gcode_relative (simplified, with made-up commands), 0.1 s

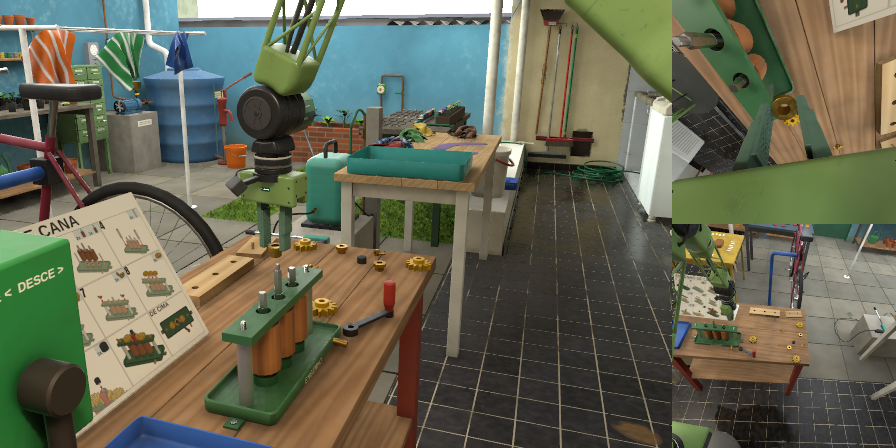R 804 16 180, 1 0 -100, 100 -4 1, 31. Base. Camera 263 847 524, 43 -85 -29, -89 -45 0

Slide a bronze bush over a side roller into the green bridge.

G91 G1 X-9.0 Y19.2 Z11.2 A-0.1 B0.3 C1.5 S0.0
